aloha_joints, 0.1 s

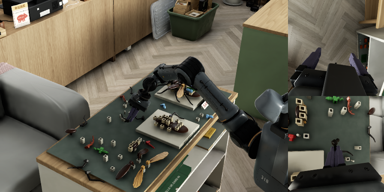R joints 153 41 95 86 59 22 -84, 261 -782 922, 49 -9 -87, 52 -77 37, 5. L joints 23 -10 -37 90 13 -115 26, 461 -37 707, 0 0 -100, 0 -100 0, 94. Torso joints 246. Base. Camera 1135 634 2110, -47 -70 -54, -84 55 2
[0.394, -0.183, -0.642, 1.578, 0.227, -2.010, 0.452, 1.00, 2.662, 0.721, 1.663, 1.503, 1.032, 0.392, -1.460, 0.06, 0.246, 0.000, 0.000, 0.000]

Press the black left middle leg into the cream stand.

[0.394, -0.183, -0.643, 1.578, 0.227, -2.010, 0.453, 1.00, 2.668, 0.660, 1.610, 1.610, 1.058, 0.329, -1.158, 0.00, 0.246, 0.000, 0.000, 0.000]
